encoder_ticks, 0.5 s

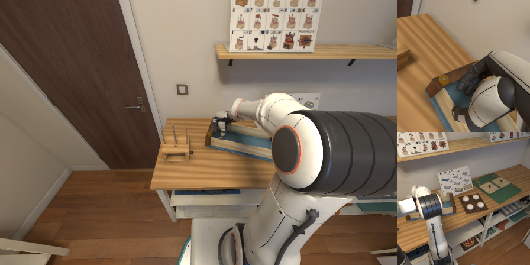R joints 4 5 117 19 28 -45, 620 29 1036, 0 0 -100, 97 24 0, 35, tips 21 39 176, 34 94 178, 9 95 178, -14 57 94, -30 55 84. Torso joints 544. Base. Head 0 44. Camera 24 158 1615, 72 0 -69, 0 -100 0
2088,2102,3384,2265,2371,1531,35,21,39,176,34,94,178,9,95,178,-14,57,94,-30,55,84,544,0,0,2048,2049,2548

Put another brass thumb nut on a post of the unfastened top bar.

2089,2103,3384,2266,2372,1528,35,21,38,176,34,95,178,9,94,178,-14,58,94,-31,56,84,544,1,-65,2048,2049,2548
